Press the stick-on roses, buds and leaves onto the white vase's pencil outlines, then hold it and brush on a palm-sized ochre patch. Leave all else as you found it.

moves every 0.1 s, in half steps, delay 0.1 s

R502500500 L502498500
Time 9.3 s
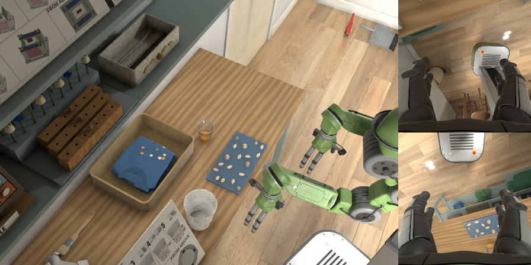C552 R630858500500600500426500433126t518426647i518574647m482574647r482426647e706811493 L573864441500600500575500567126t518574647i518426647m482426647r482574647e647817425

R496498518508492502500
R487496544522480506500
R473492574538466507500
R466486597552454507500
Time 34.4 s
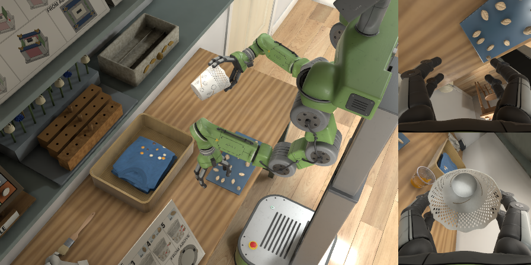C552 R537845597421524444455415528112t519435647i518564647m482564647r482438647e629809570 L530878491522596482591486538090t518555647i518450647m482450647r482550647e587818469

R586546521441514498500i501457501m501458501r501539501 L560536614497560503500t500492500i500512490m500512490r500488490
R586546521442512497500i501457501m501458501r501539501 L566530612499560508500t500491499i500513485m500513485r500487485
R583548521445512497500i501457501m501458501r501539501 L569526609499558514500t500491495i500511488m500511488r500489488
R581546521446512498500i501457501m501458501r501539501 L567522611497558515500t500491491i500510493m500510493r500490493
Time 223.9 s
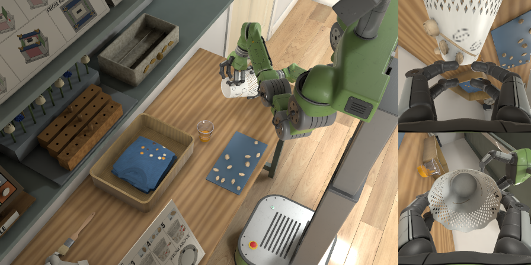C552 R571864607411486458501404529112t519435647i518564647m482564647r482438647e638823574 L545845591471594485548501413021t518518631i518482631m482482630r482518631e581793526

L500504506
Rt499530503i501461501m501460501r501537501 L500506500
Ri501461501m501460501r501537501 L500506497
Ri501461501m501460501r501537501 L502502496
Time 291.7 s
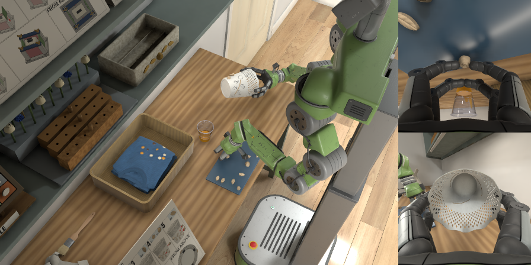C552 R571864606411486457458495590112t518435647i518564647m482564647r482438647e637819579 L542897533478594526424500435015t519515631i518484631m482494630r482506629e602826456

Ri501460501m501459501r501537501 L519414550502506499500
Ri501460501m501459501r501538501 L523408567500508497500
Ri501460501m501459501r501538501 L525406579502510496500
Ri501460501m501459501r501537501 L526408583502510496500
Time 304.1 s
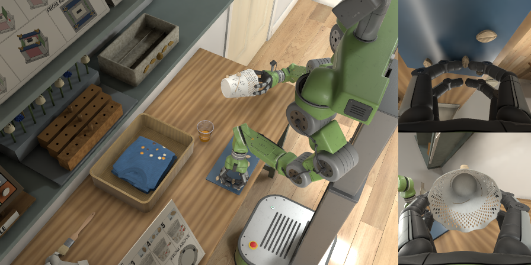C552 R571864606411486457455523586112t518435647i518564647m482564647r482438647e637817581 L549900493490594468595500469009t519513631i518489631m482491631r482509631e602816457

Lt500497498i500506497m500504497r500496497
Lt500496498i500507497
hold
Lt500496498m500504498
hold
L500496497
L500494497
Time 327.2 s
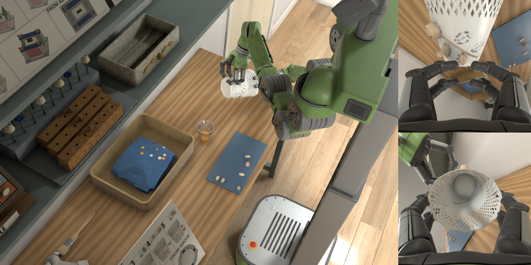C552 R571864607411486457461571559112t519436647i518564647m482564647r482438647e637817580 L545845593470594485547500412021t519518631i518482631m482482630r482518630e581789527

Ri502459501m502458501r502537501 L504506499505490503500
Ri502459501m502458501r502537501 L503506497
Ri502459501m502458501r502537501 L500504497
Ri502459501m502458501r502537501
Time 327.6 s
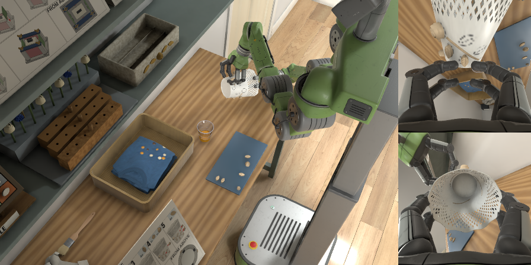C552 R571864607411486457461571559112t519436647i518564647m482564647r482438647e637817580 L546846593469594486551504414021t519518631i518482631m482482630r482518630e581790526

Ri502459501m502458501r502537501
Ri502459501m502458501r502537501
Ri502459501m502458501r502537501 Lt500497500i500503500m500502500r500498500
Ri502459501m502458501r502537501 Lt500495500i500505500m500505500r500495500
Ri502459501m502458501r502537501 L502500496i500505500
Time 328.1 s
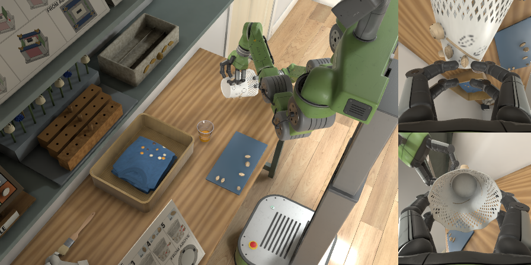C552 R571864607411486457461571559112t519436647i518564647m482564647r482438647e637817580 L546847593469594486551504414016t519515631i518484631m482483630r482516630e581790526

Ri502459501m502458501r502537501 Lt500496500i500505500m500505500r500495500
Ri502459501m502458501r502537501 L500498497t500497500i500505500m500505500r500495500
Ri502459501m502458501r502537501 L500496497t500497500i500505500m500505500r500495500
Ri502459501m502458501r502537501 Lt500502499i500500499m500505500r500495500
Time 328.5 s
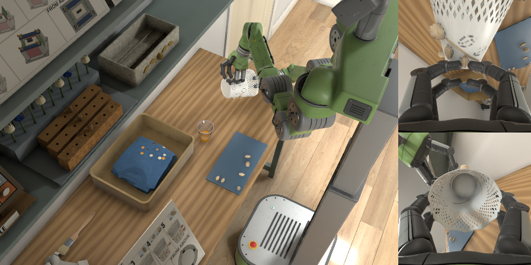C552 R571864607411486457461571559112t519436647i518564647m482564647r482438647e637817580 L546847593469594486551504414009t519512631i518488631m482489630r482511630e581790526

Ri502459501m502458501r502537501 Lm500505500r500495500
Ri502459501m502458501r502537501 Lm500505500r500495500
Ri502459501m502458501r502537501 Lt500497500i500504499m500502499r500498499
Ri502459501m502458501r502537501 Lt500494498i500509496m500505496r500495496
Ri502459501m502458501r502537501 Lt500495500i500504500m500503499r500497499
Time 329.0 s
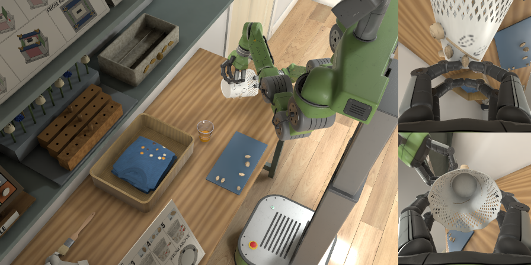C552 R571864607411486457461571559112t519436647i518564647m482564647r482438647e637817580 L546847593469594486551504414008t519512631i518489631m482494630r482506630e581790526

Ri502459501m502458501r502537501 Lt500498499i500503499m500503499r500497499
Ri502459501m502458501r502537501 L502496496t500495497i500507495m500507496r500493496
R502496496i502459501m502458501r502537501 L502494496t500492494i500512492m500512492r500488492
Ri502459501m502458501r502537501 L502490496
Ri502459501m502458501r502537501 L500486497t500491495i500513492m500512493r500488493
Ri502459501m502458501r502537501 L500486497
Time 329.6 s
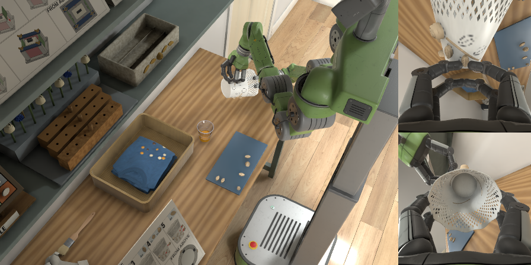C552 R571864606411486457461571559112t519436647i518564647m482564647r482438647e637817580 L546846593469594485551504414008t519512631i518488631m482494630r482506630e581790526

Ri502459501m502458501r502537501
Ri502459501m502458501r502537501 L502496496
Ri502459501m502458501r502537501
Ri502459501m502458501r502537501
Ri502459501m502458501r502537501
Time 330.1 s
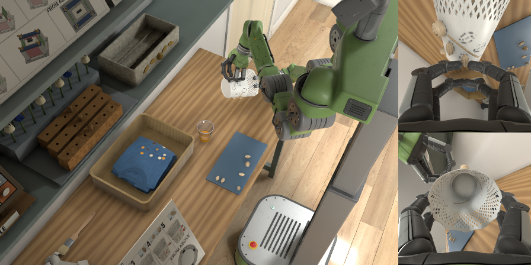C552 R571864607411486457461571559112t519436647i518564647m482564647r482438647e637817580 L546844593469594486551504414008t519512631i518488631m482494630r482506630e581789526

Ri502459501m502458501r502537501 L500498497500502500500
Ri502459501m502458501r502537501 L496500501496512498500
Ri502459501m502458501r502537501 L491502505493520495500
Ri502459501m502458501r502537501 L493504504496516495500
Ri502459501m502458501r502537501 L499508498
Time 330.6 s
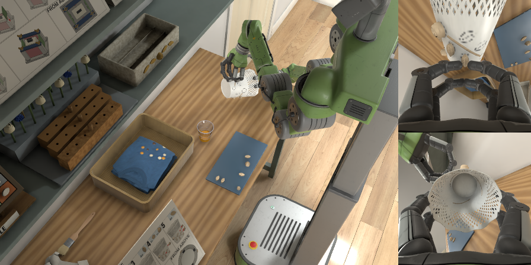C552 R571864607411486457461571559112t519436647i518564647m482564647r482438647e637817580 L544845594470594485543500410008t519512631i518488631m482494630r482506630e580789528

Ri502459501m502458501r502537501 L502508496
Ri502459501m502458501r502537501 L502506496
Ri502459501m502458501r502537501
Ri502459501m502458501r502537501
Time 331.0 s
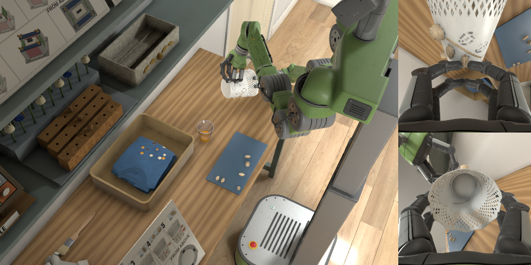C552 R571864606411486457461571559112t519436647i518564647m482564647r482438647e637817580 L544846594470594486542500409008t519512631i518488631m482494630r482506630e580790527

Ri502459501m502458501r502537501
Ri502459501m502458501r502537501
Ri502459501m502458501r502537501 Lt500494496i500510494m500509495r500491495
Ri502459501m502458501r502537501 Lt500498498i500504498m500503498r500497498
Ri502459501m502458501r502537501 L502496496t500501500i500499500m500499500r500501500
Ri502459501m502458501r502537501 Lt500501500
Ri502459501m502458501r502537501 Lt500502500i500497500m500498500r500502500
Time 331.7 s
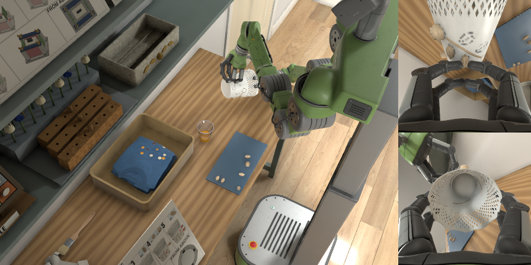C552 R571864607411486457461571559112t519436647i518564647m482564647r482438647e637817580 L544846594470594486542500409008t519512631i518488631m482493630r482506630e580790527

Ri502459501m502458501r502537501 L500492494t500505500i500494500m500492500r500508500
Ri502459501m502458501r502537501 L499486493t500506500i500493500m500490500r500511500
Ri502459501m502458501r502537501 L503488485t499504500i500496500
Ri502459501m502458501r502537501 L506496476m500495500
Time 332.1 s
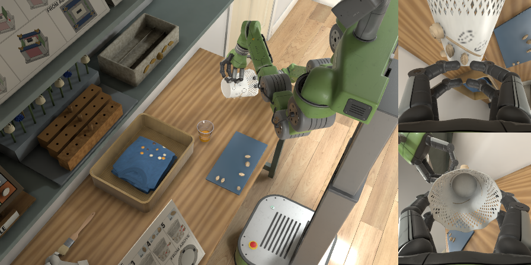C552 R571864607411486457461571559112t519436647i518564647m482564647r482438647e637817580 L544845594470594486542500409020t519518631i518482631m482485631r482515631e581789526

Ri502459501m502458501r502537501 L509504479
Ri502459501m502458501r502537501 L504506489
Ri502459501m502458501r502537501 L502508496
Ri502459501m502458501r502537501 L500508497
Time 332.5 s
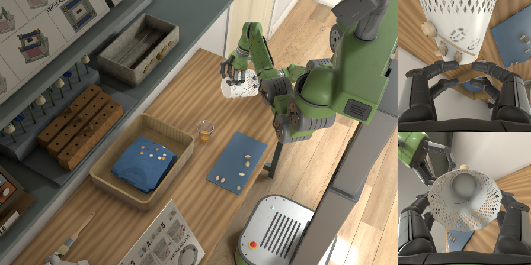C552 R571864606411486457461571559112t519436647i518564647m482564647r482438647e637817580 L545845591470594486542500409021t518519631i518482631m482482631r482518631e581791524

Ri502459501m502457501r502537501
Ri502459501m502457501r502537501
Ri502459501m502457501r502537501 L502494496
Ri502459501m502457501r502537501 L502488499
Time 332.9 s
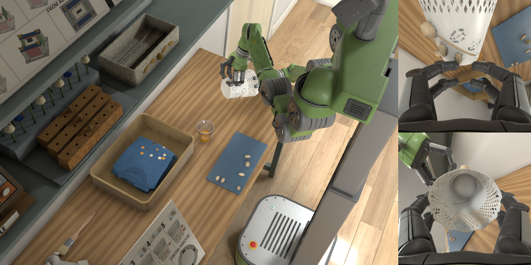C552 R571864607411487457461571559112t519436647i518564647m482564647r482438647e637817580 L545846591470594486543500409020t518519631i518482630m482482631r482518631e581791524

Ri502459501m502458501r502537501 L500490506
Ri502459501m502458501r502537501 L496498511
Ri502459501m502458501r502537501 L498506510
Ri502459501m502458501r502537501 L500508503
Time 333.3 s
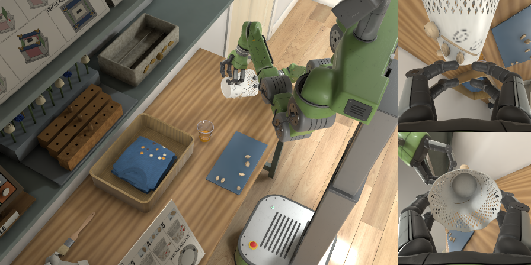C552 R571864606411486457461571559112t519436647i518564647m482564647r482438647e637817580 L545845592470594486542500409021t518519631i518482631m482482631r482518631e581790526

Ri502459501m502458501r502537501 L502506496
Ri502459501m502458501r502537501 Le500510503
Ri502459501m502458501r502537501
Ri502459501m502458501r502537501
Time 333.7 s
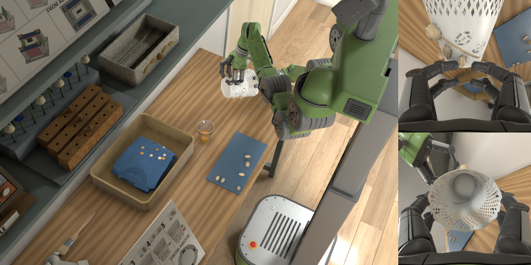C552 R571864607411486457461571559112t519436647i518564647m482564647r482438647e637817580 L545847593470594486543500409021t518519631i518482631m482482631r482518631e581790526

Ri502459501m502458501r502537501
Ri502459501m502458501r502537501
Ri502459501m502458501r502537501
Ri502459501m502458501r502537501 L503498495
Ri502459501m502458501r502537501 L505496493
Ri502459501m502458501r502537501 L505496493
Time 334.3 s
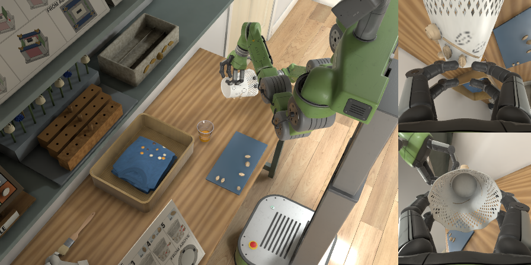C552 R571864607411486457461571559112t519436647i518564647m482564647r482438647e637817580 L545847593470594486543500409021t518519631i518482631m482482631r482518631e581791526

Ri502459501m502458501r502537501
Ri502459501m502458501r502537501
Ri502459501m502458501r502537501 L502498496
Ri502459501m502458501r502537501
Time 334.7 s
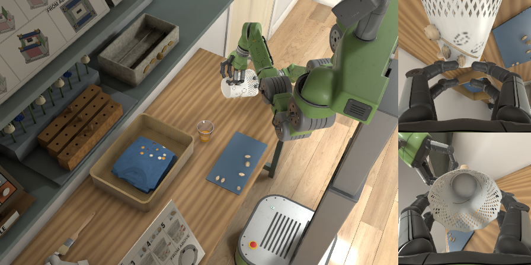C552 R571864607411486457461571559112t519436647i518564647m482564647r482438647e637817580 L545846593470594486542500409021t518519631i518482631m482482631r482518631e581791526

Ri502459501m502458501r502537501
Ri502459501m502458501r502537501
Ri502459501m502458501r502537501
Ri502459501m502458501r502537501 L500498497
Ri502459501m502458501r502537501 L500494500
Ri502459501m502458501r502537501 L497490505
Ri502459501m502457501r502537501 L490490516
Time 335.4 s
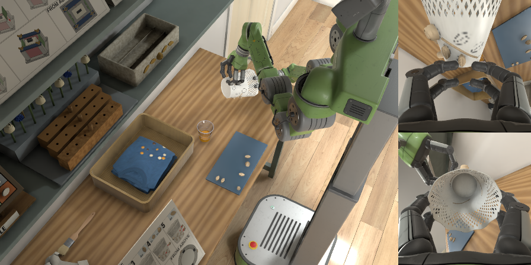C552 R571864606411486457461571559112t519436647i518564647m482564647r482438647e637817580 L545846593470594486542500409021t518519631i518482631m482482631r482518631e581791526

Ri502459501m502457501r502537501 L485492523
Ri502459501m502458501r502537501 L489496518
Ri502459501m502458501r502537501 L495502504
Ri502459501m502458501r502537501 L499508496
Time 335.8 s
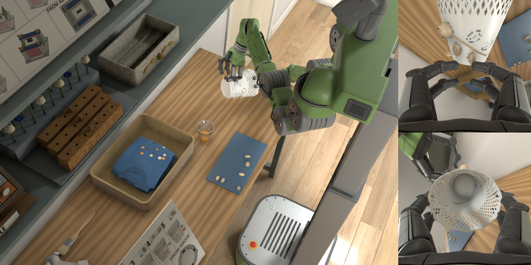C552 R571864607411486457461571559112t519436647i518564647m482564647r482438647e637817580 L543845597470594485543500410021t518519631i518482631m482482631r482518631e579787530

Rt499527503i502459501m502457501r502537501 L502506496
Ri502459501m502457501r502537501 L502504496t500499500
Ri502459501m502457501r502537501
Ri502459501m502457501r502537501 L502496496
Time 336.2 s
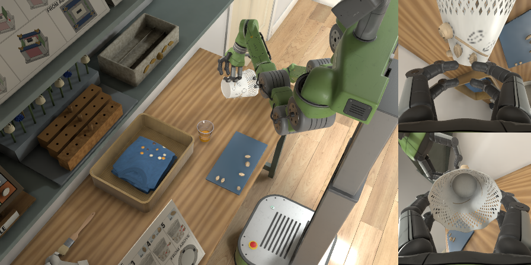C552 R571864607410487458462571559112t518436647i518564647m482564647r482438647e637817580 L543846597470594486542500409021t518518630i518482631m482482631r482518631e579788530

Ri502459501m502457501r502537501 L503490495
Ri502459501m502458501r502537501 L508490488t501500500
Ri502459501m502458501r502537501 L513496481
Ri502459501m502458501r502537501 L510506484
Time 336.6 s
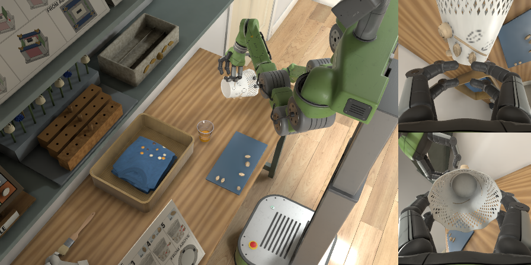C552 R571864607411486457461571559112t518436647i518564647m482564647r482438647e637817580 L543845596470594486542500409020t518518631i518482631m482482631r482518631e580788529

Ri502459501m502457501r502537501 L505510490
Ri502459501m502457501r502537501 Lt499500500
Ri502459501m502458501r502537501 L500502497
Ri502459501m502458501r502537501
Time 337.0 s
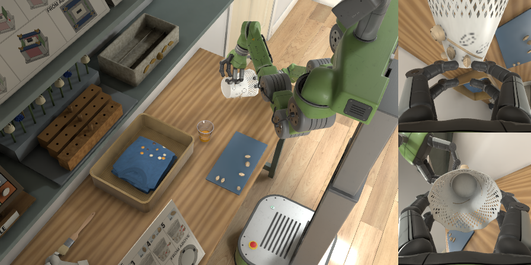C552 R571864606411486457461571559112t518436647i518564647m482564647r482438647e637817580 L545847594470594486543500409020t519518630i518482631m482482631r482518631e580789528

Ri502459501m502458501r502537501
Ri502459501m502457501r502537501
Ri502459501m502457501r502537501
Ri502459501m502457501r502537501
Ri502459501m502458501r502537501
Ri502459501m502458501r502537501 L500498500
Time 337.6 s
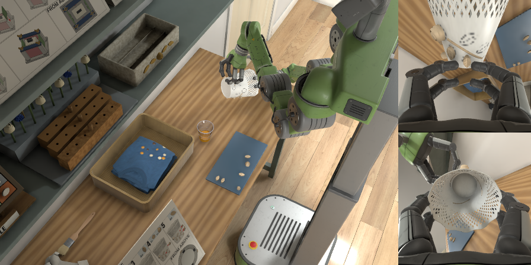C552 R571864606411486457461571559112t518436647i518564647m482564647r482438647e637817580 L544847594470594486543500409020t518518630i518482631m482482631r482518631e580790528

Ri502459501m502457501r502537501 L500498503498502501500
Ri502459501m502457501r502537501 L500498503
Ri502459501m502457501r502537501 L500498500
Ri502459501m502457501r502537501
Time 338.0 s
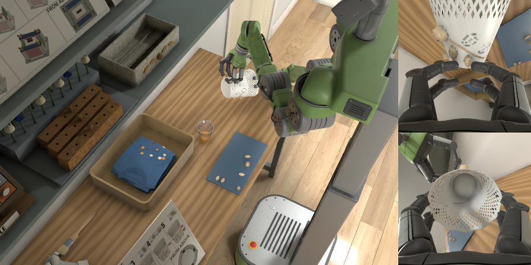C552 R571864607411486457461571559112t518436647i518564647m482564647r482438647e637817580 L544847596469594485542499409020t518518630i518482631m482482631r482518631e580789529

Ri502459501m502457501r502537501
Ri502459501m502458501r502537501
Ri502459501m502457501r502537501 L500498497
Ri502459501m502457501r502537501
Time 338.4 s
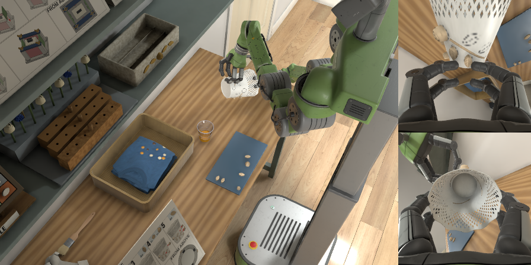C552 R571864606411486457461571559112t518436647i518564647m482564647r482438647e637817580 L544847595469594485542500409020t518518630i518482631m482482631r482518631e580789529

Ri502459501m502457501r502537501
Ri502459501m502457501r502537501
Ri502459501m502457501r502537501 L503496495
Ri502459501m502457501r502537501 L504490492
Ri502459501m502457501r502537501 L506488482
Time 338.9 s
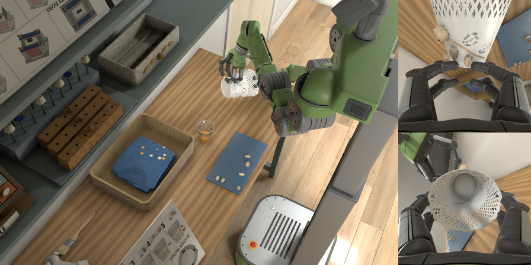C552 R571864607411486457461571559112t518436647i518564647m482564647r482438647e637817580 L544846596469594485542500409020t518518630i518482631m482482631r482518631e580789529

Ri502459501m502457501r502537501 L509490471
Ri502459501m502457501r502537501 L510496468
Ri502459501m502457501r502537501 L507500481
Ri502459501m502457501r502537501 L502506493
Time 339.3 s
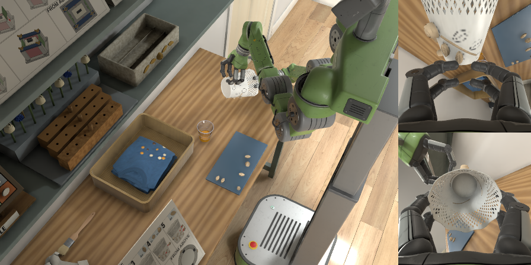C552 R571864606411486457461571559112t518436647i518564647m482564647r482438647e637817580 L546845591469594486542500409020t518518630i518482631m482482631r482518631e582791524

Ri502459501m502457501r502537501 L502508499
Ri502459501m502457501r502537501 L500508497
Ri502459501m502457501r502537501
Ri502459501m502457501r502537501 L502498496
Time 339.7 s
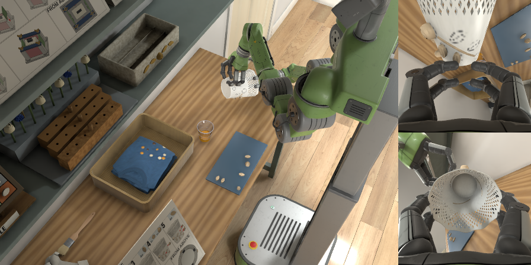C552 R571864607411486457461571559112t518436647i518564647m482564647r482438647e637817580 L546846591469594485542500409020t518518630i518482630m482482631r482518631e581791524

Ri502459501m502457501r502537501 L502490496
Ri502459501m502457501r502537501 L500490503
Ri502459501m502457501r502537501 L496494511
Ri502459501m502457501r502537501 L496502514
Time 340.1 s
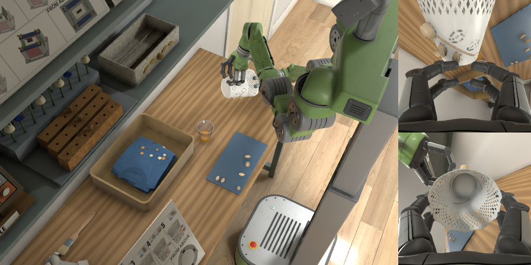C552 R571864606411486457461571559112t518436647i518564647m482564647r482438647e637817580 L545845592469594485542499409020t518518630i518482631m482482631r482518631e581790526

Ri502459501m502457501r502537501 L498506507
Ri502459501m502457501r502537501 L500508500
Ri502459501m502457501r502537501
Ri502459501m502457501r502537501
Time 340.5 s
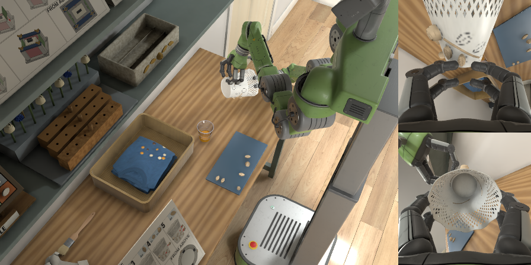C552 R571864607411486457461571559112t518436647i518564647m482564647r482438647e637817580 L545847594469594485542499409020t518518630i518482631m482482631r482518631e581790527

Ri502459501m502457501r502537501
Ri502459501m502457501r502537501
Ri502459501m502457501r502537501
Ri502459501m502457501r502537501
Ri502459501m502457501r502537501 L502498496
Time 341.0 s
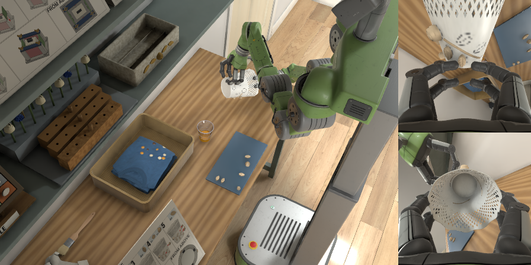C552 R571864607411486457461571559112t518436647i518564647m482564647r482438647e637817580 L545847594469594485542500409020t518518630i518482631m482482631r482518631e581790527

Ri502459501m502457501r502537501 L505498493
Ri502459501m502457501r502537501 L505496493
Ri502459501m502457501r502537501 Le500510497
Ri502459501m502457501r502537501 L502498496
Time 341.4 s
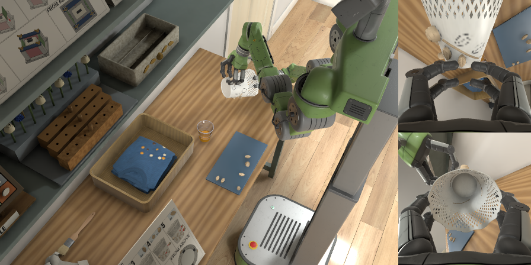C552 R571864606411486457461571559112t518436647i518564647m482564647r482438647e637817580 L545846593469594486542500409020t518518630i518482631m482482631r482518631e581790526

Ri502459501m502457501r502537501
Ri502459501m502457501r502537501 L502498496
Ri502459501m502457501r502537501
Ri502459501m502457501r502537501
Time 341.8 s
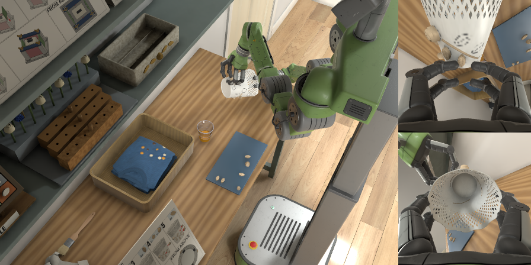C552 R571864607411486457461571559112t518436647i518564647m482564647r482438647e637817580 L545847593469594485542499409020t518518630i518482631m482482631r482518631e581791526

Ri502459501m502457501r502537501
Ri502459501m502457501r502537501
Ri502459501m502457501r502537501 L500496500
Ri502459501m502457501r502537501 L498492501
Ri502459501m502457501r502537501 L500490497
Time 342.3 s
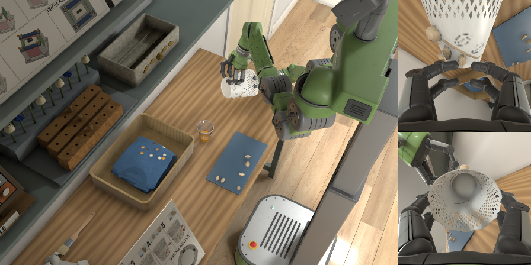C552 R571864606411486457461571559112t518436647i518564647m482564647r482438647e637817580 L545846593469594485542500409020t518518630i518482631m482482631r482518631e581790527

Ri502459501m502457501r502537501 L502490487
Ri502459501m502457501r502537501 L504494483
Ri502459501m502457501r502537501 L502500487
Ri502459501m502457501r502537501 L502506493
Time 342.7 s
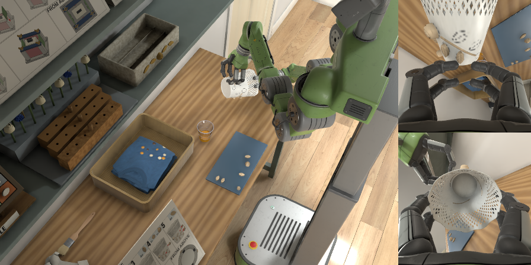C552 R571864606411486457461571559112t518436647i518564647m482564647r482438647e637817580 L546845592469594486542500409020t518518630i518482631m482482631r482518631e581791525

Ri502459501m502457501r502537501 L500508497
Ri502459501m502457501r502537501 L502506499
Ri502459501m502457501r502537501
Ri502459501m502457501r502537501 L503498497
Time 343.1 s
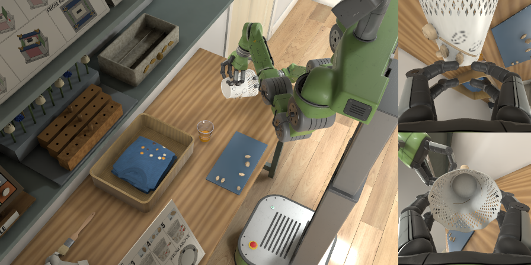C552 R571864607411486457461571559112t518436647i518564647m482564647r482438647e637817580 L545846592469594485542500409019t518518630i518483630m482482631r482518631e581791525

Ri502459501m502457501r502537501 L502492496
Ri502459501m502457501r502537501 L500490500
Ri502459501m502457501r502537501 L500494506
Ri502459501m502457501r502537501 L499500508
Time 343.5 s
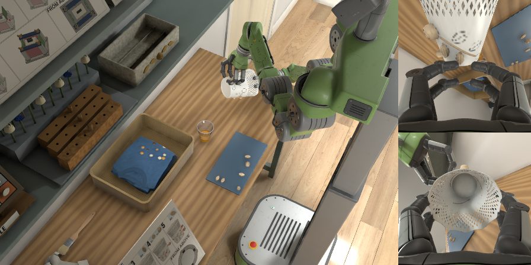C552 R571864606411486457461571559112t518436647i518564647m482564647r482438647e637817580 L545845592469594486542500409020t518518630i518482631m482482631r482518631e581791525

Ri502459501m502457501r502537501 L501508504
Ri502459501m502457501r502537501 L502508499
Ri502459501m502457501r502537501 L502504496
Ri502459501m502457501r502537501
